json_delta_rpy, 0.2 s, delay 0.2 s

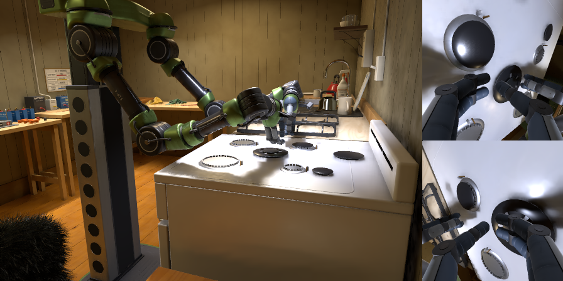R 670 -14 977, 15 60 -79, -21 -76 -62, 9, tips 0 -13 145, 12 13 147, -12 12 146. L 682 103 978, 6 -61 -79, 7 -79 61, 8, tips 0 13 145, 12 -12 146, -12 -12 146. Base. Camera 849 -1048 1205, -38 90 -22, 92 38 -3

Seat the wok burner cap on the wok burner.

{"right": {"position": {"x": -15.5, "y": -14.5, "z": -3.8}, "rotation": {"roll": 0.0, "pitch": -0.1, "yaw": -3.5}}, "left": {"position": {"x": -5.8, "y": -11.5, "z": -3.8}, "rotation": {"roll": 0.0, "pitch": 0.0, "yaw": -3.2}}}
